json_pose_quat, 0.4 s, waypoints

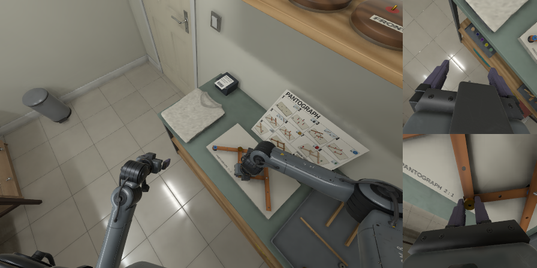R 413 -150 53, 0 1 -100, 13 -99 -1, 24. L 368 261 157, 47 2 -88, 1 -100 -2, 94. Base. Camera 220 14 860, 42 10 -90, 23 -97 0
{"right": {"position": [0.413, -0.150, 0.053], "rotation": [0.004, -0.998, -0.066, 0.001], "gripper": 0.024}, "left": {"position": [0.368, 0.261, 0.157], "rotation": [0.010, -0.970, -0.001, -0.242], "gripper": 0.094}, "base": [0.000, 0.000, 0.000]}

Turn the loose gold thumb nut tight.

{"right": {"position": [0.413, -0.151, 0.052], "rotation": [-0.001, -0.935, 0.355, -0.002], "gripper": 0.000}, "left": {"position": [0.369, 0.261, 0.158]}}
